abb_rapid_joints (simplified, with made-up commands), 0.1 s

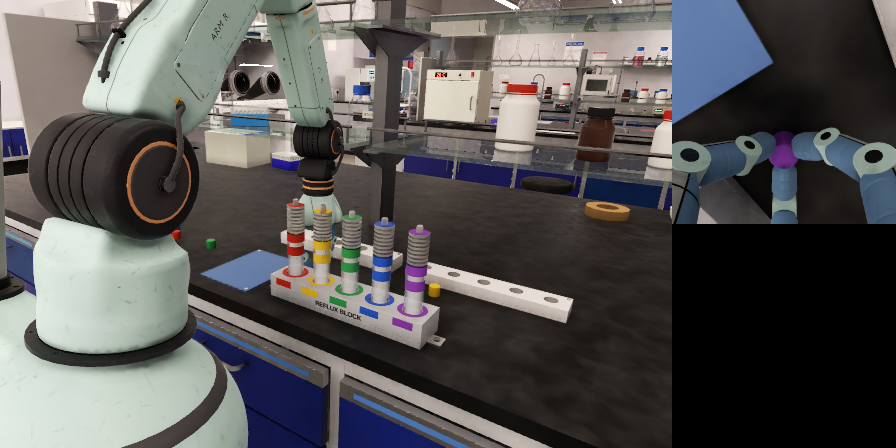R joints -8 27 119 -3 26 72, 399 61 842, 0 0 -100, 48 -88 0, 13, tips 0 -15 145, 13 8 144, -12 8 144. Torso joints 260. Base. Camera -284 -437 1205, 79 53 -31, 56 -83 2
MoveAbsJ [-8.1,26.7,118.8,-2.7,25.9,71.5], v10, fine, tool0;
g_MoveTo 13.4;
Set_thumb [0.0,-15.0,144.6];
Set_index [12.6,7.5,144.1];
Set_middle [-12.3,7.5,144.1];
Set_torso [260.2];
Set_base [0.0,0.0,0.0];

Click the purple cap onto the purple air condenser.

MoveAbsJ [-7.9,23.2,119.0,-2.3,29.2,70.9], v150, fine, tool0;
g_MoveTo 0.1;
Set_thumb [0.0,2.6,134.3];
Set_index [-9.1,-5.1,128.8];
Set_middle [9.2,-5.1,128.7];
Set_base [0.1,0.0,0.0];
